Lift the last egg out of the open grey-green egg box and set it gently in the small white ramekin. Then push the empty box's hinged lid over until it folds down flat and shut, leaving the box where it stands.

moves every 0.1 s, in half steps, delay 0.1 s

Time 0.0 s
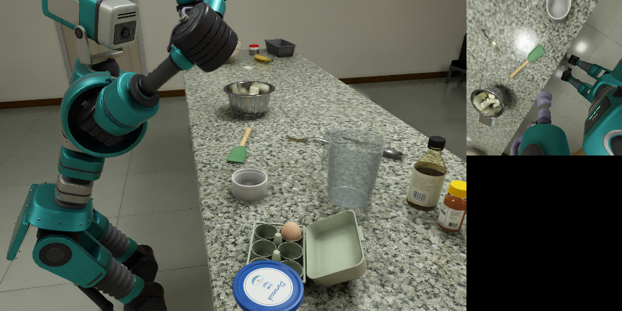C527 R477552486514599502438510422040e486530421

hold
R502504494
R507510483
R518520466498502499500
R528530446500504497500
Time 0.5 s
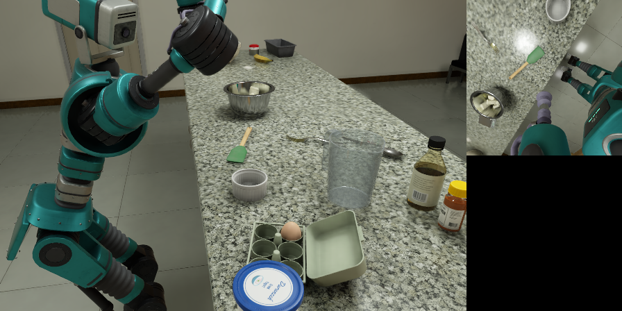C527 R479553484514599501438510422040e486531419

R535540429500504497500
R541546418500504497500
R541546414497504498500
R541546414497504498500
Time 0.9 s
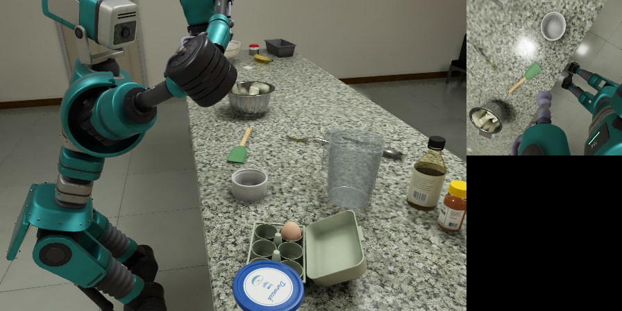C527 R488564465516599500435511425040e484544400

R541544414498504496500
R541542411498504496500
R539540410498506496500e450552433
R539540410498506496500e444548438
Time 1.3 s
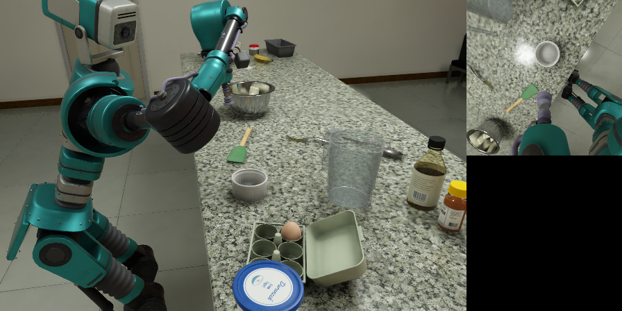C527 R496572448519598499433512426040e478554387

R539536410498504496500
R538534409498504496500
R537532406498506496500
R537530406498506496500
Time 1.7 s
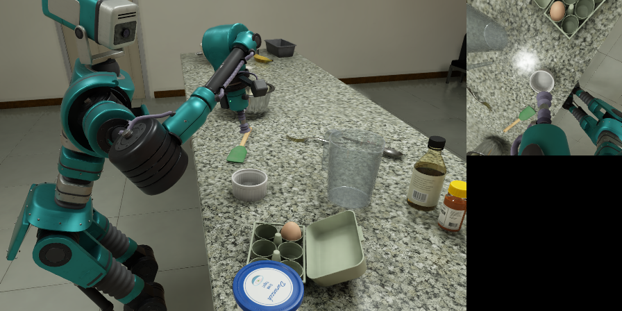C527 R505580427521598497431513429040e466566375

R537530406498504496500
R537530406498504496500
R537538410496506495500
R538552421496506495500
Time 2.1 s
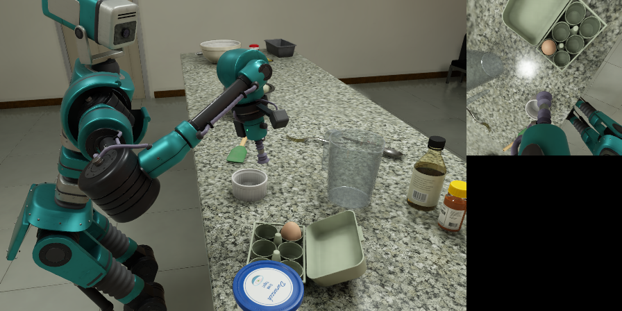C527 R513588406523597496429514431040e455574369

R537564440498504496500
R531572461498504496500
R523562479498504496500e490514497
R513542492
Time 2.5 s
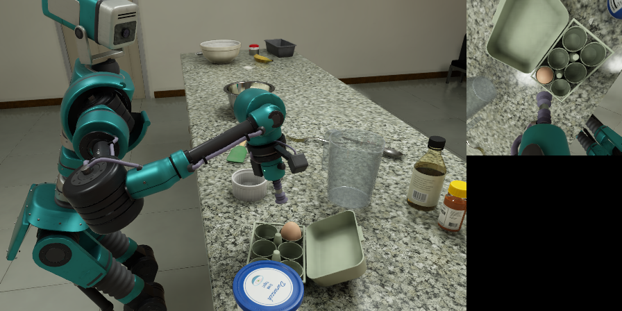C527 R521602394526596493427515434040e449577367

R507522498
hold
hold
hold
R503508500500500500460
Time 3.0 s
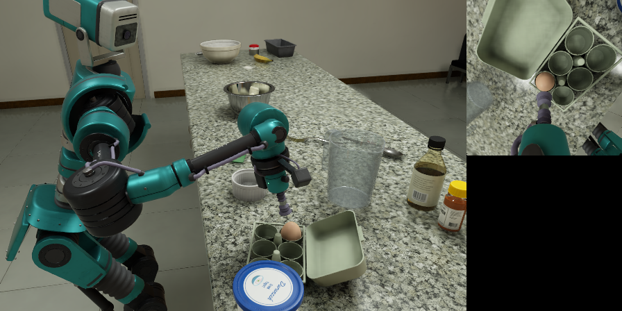C527 R522606394526596493426515434040e449579367

R507518498
R509524494
R509526494
R507522498
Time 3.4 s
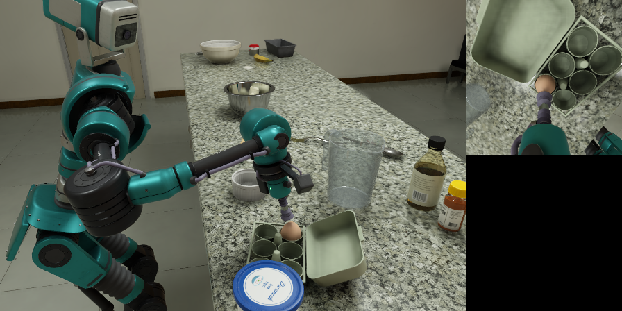C527 R523610393526596493426515434000e449579367

R506514499
R503506500
hold
hold
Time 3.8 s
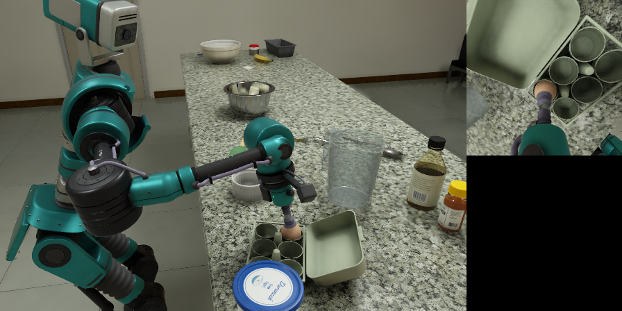C527 R524613393526596493426515434000e449578367

R500494500
R500484500
R500470500
R500458500
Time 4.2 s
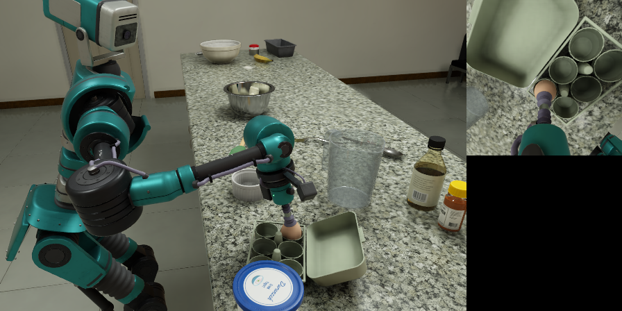C527 R524611393526596493426515434000e450578367

R500452500
R500454500
R500466500
R500480500
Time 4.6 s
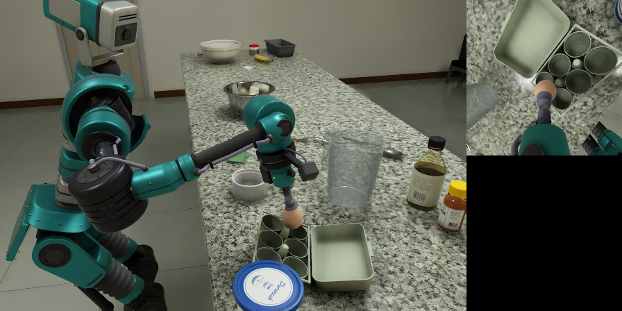C527 R524602393526596493426515434000e451577368

hold
R500498500
hold
hold
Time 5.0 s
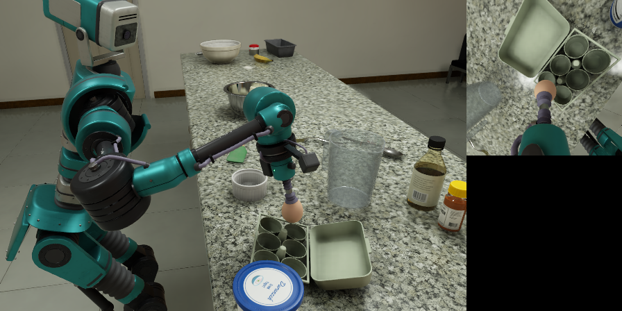C527 R524599393526596493426515434000e452577368

R497492508
R493484517
R485476537500498500500
R478472556500496500500
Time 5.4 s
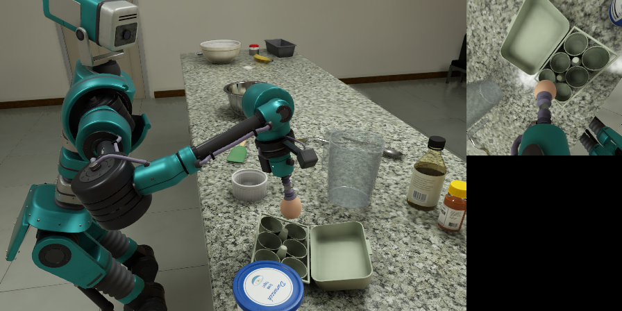C527 R524597395526596493426515434000e452576368

R471476573500494500500
R467486585499494502500
R465496591500494503500
R466502594500494503500
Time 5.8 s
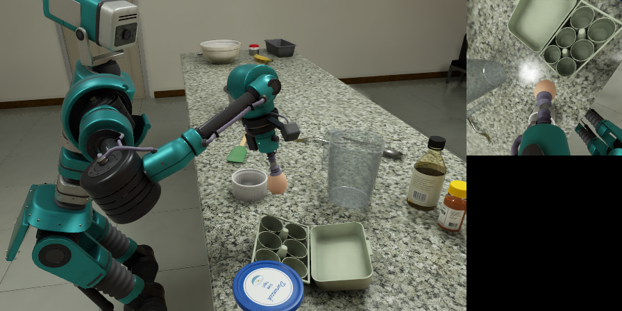C527 R516592412527596493429514431000e458573370

R466508594502494501500
R467516588502494501500
R472522579500494503500
R479526566499496502500e537486527
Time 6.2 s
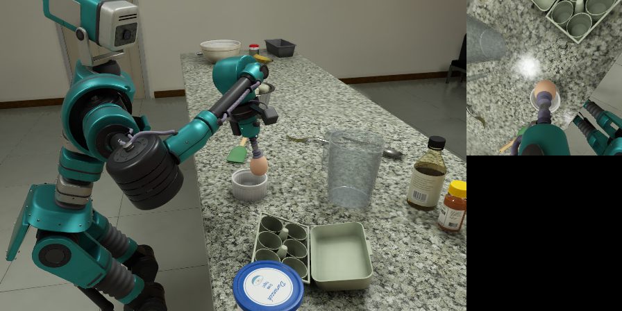C527 R510594430526596494432514428000e466571374

R486522547500496500500e523490519
R491514526e510494510
R496508509
hold
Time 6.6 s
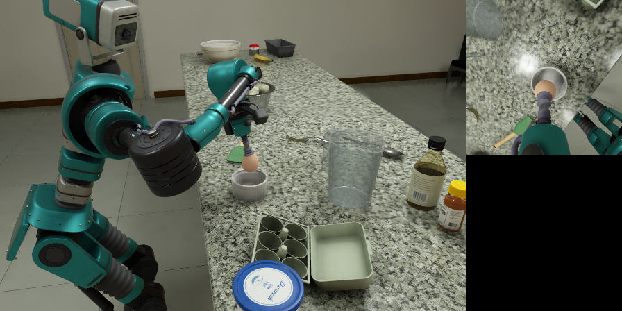C527 R506599441526596495434514426000e472569379

hold
hold
R500508500
R500518500
